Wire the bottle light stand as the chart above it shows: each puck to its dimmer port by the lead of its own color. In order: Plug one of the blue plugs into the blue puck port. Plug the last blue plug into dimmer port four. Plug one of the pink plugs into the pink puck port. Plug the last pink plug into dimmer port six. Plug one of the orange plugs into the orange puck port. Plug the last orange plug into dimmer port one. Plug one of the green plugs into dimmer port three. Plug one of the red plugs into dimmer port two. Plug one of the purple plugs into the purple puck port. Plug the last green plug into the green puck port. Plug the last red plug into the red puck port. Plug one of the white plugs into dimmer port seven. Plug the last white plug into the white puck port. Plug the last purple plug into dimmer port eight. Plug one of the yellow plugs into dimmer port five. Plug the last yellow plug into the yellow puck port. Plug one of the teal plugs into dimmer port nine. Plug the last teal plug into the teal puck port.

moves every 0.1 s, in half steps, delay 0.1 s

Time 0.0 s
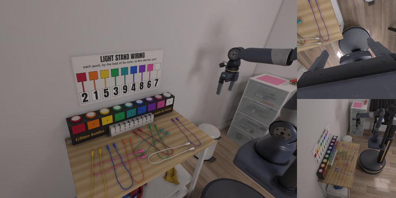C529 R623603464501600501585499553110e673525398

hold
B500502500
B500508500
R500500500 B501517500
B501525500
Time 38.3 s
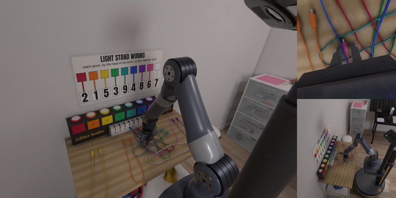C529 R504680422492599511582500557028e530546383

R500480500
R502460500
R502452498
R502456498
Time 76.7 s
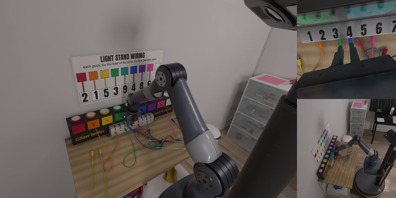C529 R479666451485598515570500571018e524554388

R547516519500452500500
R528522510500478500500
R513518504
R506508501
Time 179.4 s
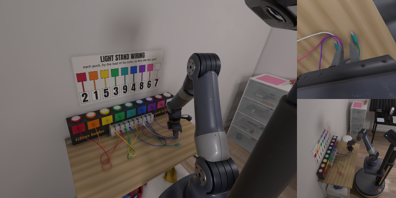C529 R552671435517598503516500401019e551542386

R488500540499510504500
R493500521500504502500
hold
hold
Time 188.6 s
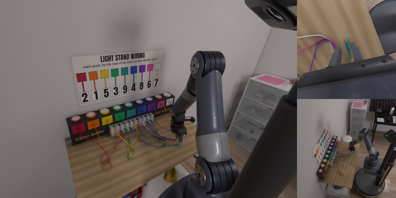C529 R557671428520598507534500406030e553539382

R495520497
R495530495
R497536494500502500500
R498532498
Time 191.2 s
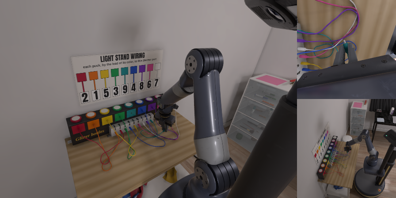C529 R531658436511598518586500448012e545536375

R393470542500412502500
R393472542500414502500
R392476546500418502500
R392482550500426500500
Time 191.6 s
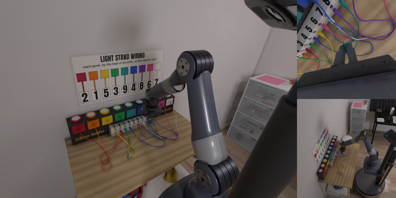C529 R508652446498598520599500511012e539539377

R405496557500444500500
R427510555500464502500
R452516548500480502500
R475516534
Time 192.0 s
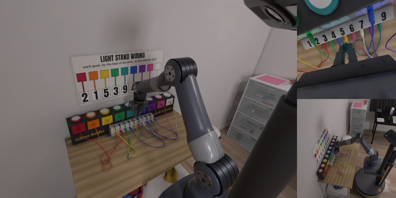C529 R487651458490598517586500552012e530548386

R490508518
hold
hold
hold
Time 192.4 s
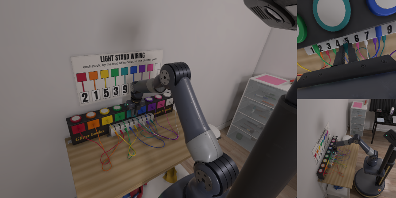C529 R484653462489598517584500554012e528553390

hold
hold
hold
R504498499
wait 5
R498500502
R495502507
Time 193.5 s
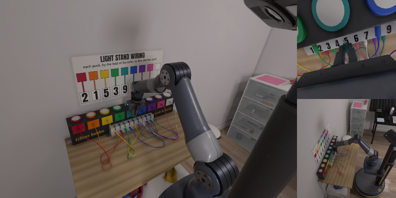C529 R484654463489598517584500554012e528553390

R493502509
R495500509
R495498509
R496498511
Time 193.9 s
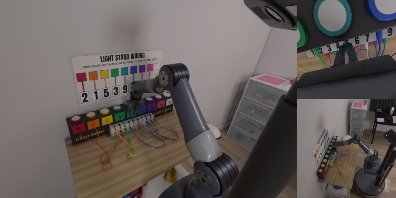C529 R482654465489598517584500554012e527555391

R494498511
R492498513
R492498515
R490498516
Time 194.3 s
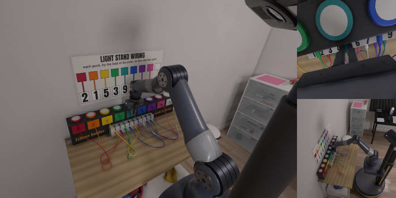C529 R482654466490598516584500554012e526557393

R492498515
R495498509
R498498502
R502498498
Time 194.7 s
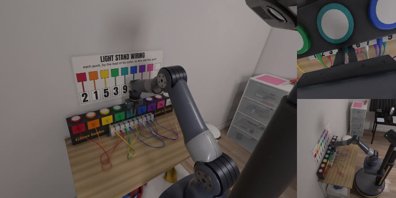C529 R481654467490598515584500554012e526558393

R503498495
hold
hold
R503498495500500500511
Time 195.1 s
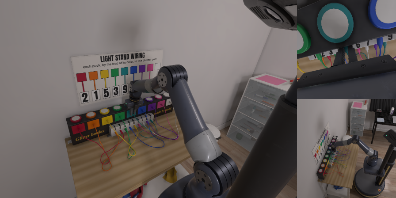C529 R481654467489598517584500554012e526556393

hold
R502496498
hold
R502490498
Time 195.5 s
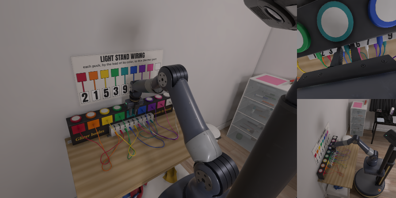C529 R481654466489598517584500554023e526556392

R505474495
R513456482500500500527
R525440466
R536432446
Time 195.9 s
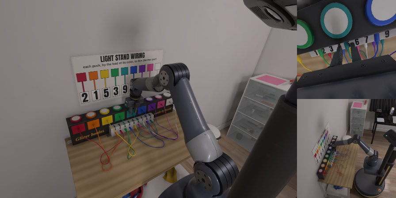C529 R482649465489598517584500554028e528553390

R548432428
R554434417
R558436413500500500500
R556444417
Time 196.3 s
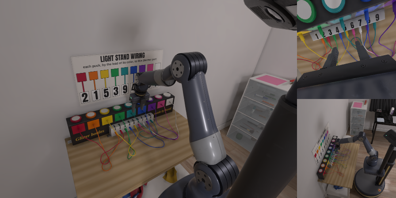C529 R491634450489598518584500554050e537539375

R551450424
R541460439
R530472457
R519484475
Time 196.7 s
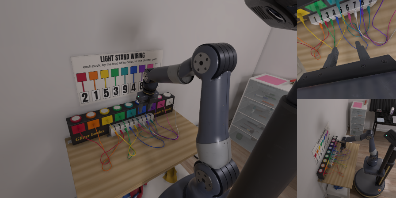C529 R502623434488598518584500554050e548529358

R508492489
hold
hold
hold
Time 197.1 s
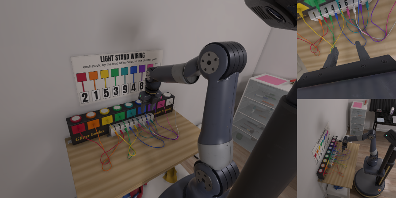C529 R504621431489598518584500554050e550528354

hold
hold
hold
hold
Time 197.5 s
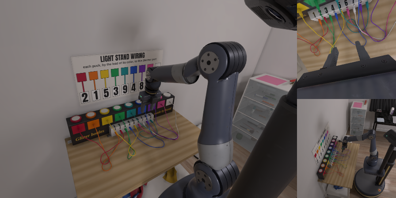C529 R504621431489598517584500554050e550528354

hold
hold
hold
hold
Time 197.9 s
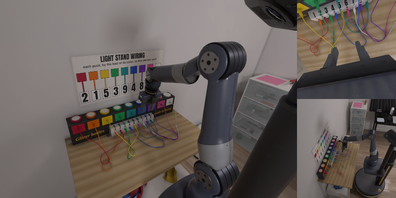C529 R504621431489598517584500554050e550528354

done
